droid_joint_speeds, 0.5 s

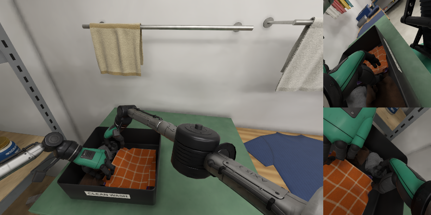R joints 74 -15 -78 22 89 -58 -47, 557 136 925, -2 -14 -99, 22 96 -14, 28, tips 15 25 124, 24 68 125, 6 69 125, -10 41 66, -21 39 60. L joints 42 55 -54 94 107 -69 -77, 414 172 926, -1 -13 -99, 13 98 -13, 28, tips 15 -25 124, 24 -68 126, 7 -69 125, -10 -40 66, -21 -39 60. Torso joints 357. Base. Head -9 31. Camera 103 -13 1435, 83 -13 -55, -15 -99 0

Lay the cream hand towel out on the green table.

[0.13, 0.36, -0.13, 0.64, 0.15, 0.03, 0.31, 0.70, 0.000, 0.000, 0.000, 0.000, 0.000, 0.000, 0.000, 0.000, 0.000, 0.000, 0.000, 0.000, 0.000, 0.000, 0.000, 0.19, 0.08, 0.03, 0.21, -0.08, -0.15, 0.30, 0.71, 0.000, 0.000, 0.000, 0.000, 0.000, 0.000, 0.000, 0.000, 0.000, 0.000, 0.000, 0.000, 0.000, 0.000, 0.000, -0.001, 0.000, 0.000, 0.000, 0.00, 0.00]
